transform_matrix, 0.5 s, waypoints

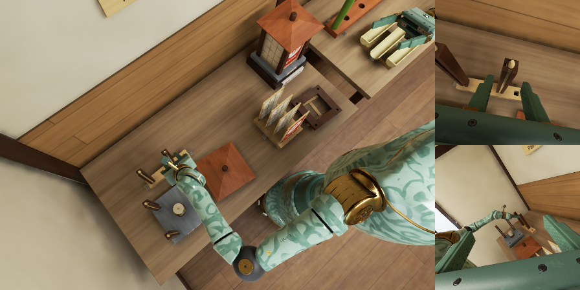R 392 -125 568, 15 99 -7, 92 -17 -35, 110. L 425 623 233, 68 17 -71, 24 -97 0, 44. Base. Camera 132 575 1215, 26 -13 -96, -44 -90 1
right matrix: 0.361 0.920 0.153 0.392 0.009 -0.168 0.986 -0.125 0.933 -0.354 -0.068 0.568; gripper: 0.110
left matrix: 0.688 0.239 0.685 0.425 0.171 -0.971 0.167 0.623 0.705 0.002 -0.709 0.233; gripper: 0.044
base: 0.000 0.000 0.000

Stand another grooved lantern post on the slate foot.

right matrix: 0.361 0.920 0.153 0.393 0.009 -0.168 0.986 -0.124 0.932 -0.355 -0.069 0.568
left matrix: 0.688 0.238 0.685 0.471 0.169 -0.971 0.168 0.635 0.706 0.001 -0.709 0.190
